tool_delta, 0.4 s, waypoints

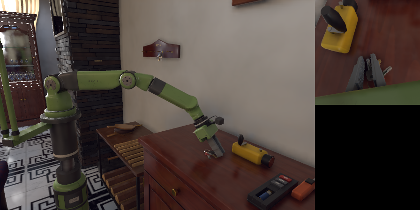R 259 392 686, 51 79 -33, -54 0 -84, 18. Camera 1216, 0 26 96, 100 -1 0

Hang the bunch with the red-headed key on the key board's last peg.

R499500501500500500482
